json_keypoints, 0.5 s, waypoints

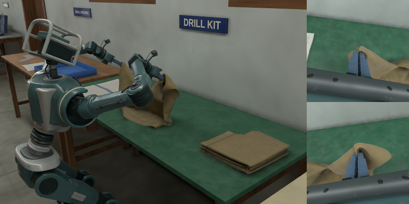R 515 -202 1070, 81 15 -57, 18 -98 0, 4. L 516 207 1075, 80 -15 -58, -18 -98 0, 3. Base. Camera -439 -1436 1519, 55 76 -35, 80 -60 -4
{"right": {"points": [418.1, -219.2, 1139.0, 512.7, -189.9, 1070.2, 516.9, -213.2, 1070.1]}, "left": {"points": [419.2, 225.1, 1143.8, 513.6, 196.3, 1074.7, 517.6, 218.5, 1074.7]}, "base": [0.0, 0.0, 0.000]}

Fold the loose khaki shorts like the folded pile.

{"right": {"points": [461.9, -219.5, 1094.9, 555.0, -191.0, 1023.8, 558.9, -212.7, 1023.7]}, "left": {"points": [463.7, 224.3, 1099.6, 556.7, 197.2, 1028.1, 560.3, 216.8, 1028.1]}, "base": [-0.2, 0.0, 0.000]}
